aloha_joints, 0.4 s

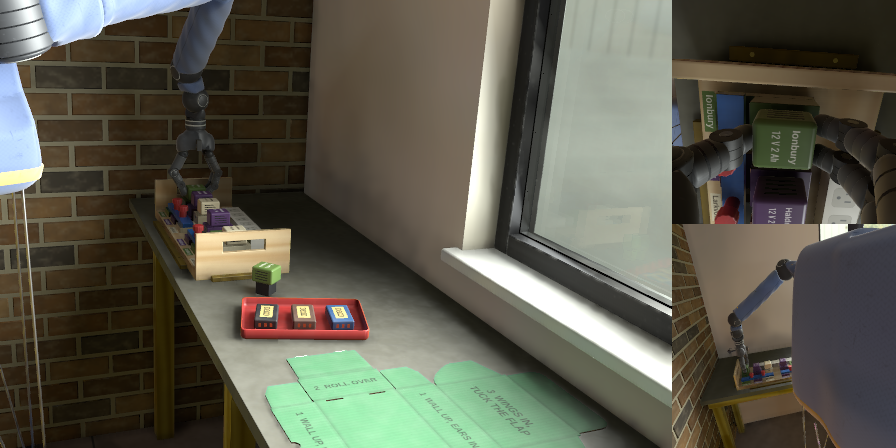R joints 105 -4 -131 84 -50 19 -157, 785 146 959, 0 -1 -100, 91 -41 1, 47, tips 0 -36 176, 15 34 177, -15 34 177. Torso joints 843. Base. Camera -558 -1624 1518, 71 64 -28, 68 -73 6
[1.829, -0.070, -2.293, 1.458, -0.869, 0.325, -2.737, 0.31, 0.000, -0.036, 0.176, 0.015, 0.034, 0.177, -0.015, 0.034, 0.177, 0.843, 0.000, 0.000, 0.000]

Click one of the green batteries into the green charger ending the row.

[1.832, -0.068, -2.293, 1.467, -0.870, 0.314, -2.733, 0.23, 0.000, -0.037, 0.176, 0.015, 0.034, 0.178, -0.015, 0.033, 0.178, 0.843, 0.000, 0.000, 0.000]
